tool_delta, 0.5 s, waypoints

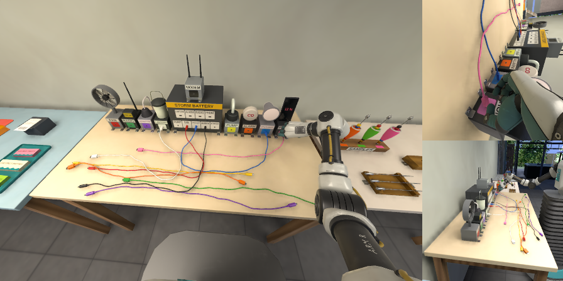R 392 530 533, 9 72 69, -100 7 6, 9, tips 18 30 106, 18 64 108, 6 44 74, -10 40 65, -22 39 59. Base. Camera 582, -1 74 68, 100 1 0

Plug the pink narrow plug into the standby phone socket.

R511505510504504517496t500502499i500497499m500500500r500500500l500500500 B500500500
